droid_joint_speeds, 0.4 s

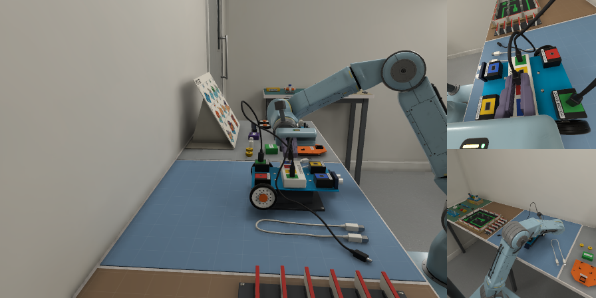R joints 31 24 14 96 21 113 20, 525 3 119, 0 94 -35, 100 0 0, 11. Torso joints 246. Base. Camera 610 837 376, 9 -95 -29, -100 -9 -1

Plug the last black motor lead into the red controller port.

[0.02, 0.03, 0.00, 0.05, 0.05, -0.03, -0.06, 1.00, 0.000, 0.000, 0.000, 0.000]
